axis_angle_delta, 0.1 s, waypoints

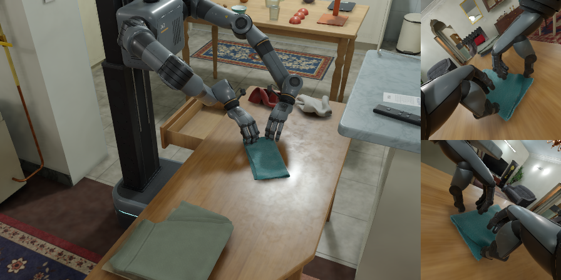R 525 -142 757, 22 -5 -97, 79 -58 21, 43, tips 16 13 123, 26 73 124, 6 73 124, -15 73 121. L 603 -103 768, -10 -22 -97, 2 97 -23, 32, tips 17 -22 123, 26 -71 124, 6 -71 124, -15 -71 121. Base. Camera 884 -1415 1657, -32 76 -57, 93 38 -1

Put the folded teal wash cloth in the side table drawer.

right position: 0.0 0.0 1.1; rotation: 0.57 0.80 0.18 0.2; gripper: 3.6; thumb: 0.0 0.6 0.0; index: 0.0 0.0 0.0; middle: 0.0 0.0 0.0; ring: 0.0 0.0 0.0
left position: -0.4 0.4 0.4; rotation: 0.91 0.41 0.00 1.2; gripper: 3.6; thumb: 0.0 0.2 0.0; index: 0.0 -0.2 0.0; middle: 0.0 -0.2 0.0; ring: 0.0 -0.2 0.0
base: 0.0 0.0 -0.1
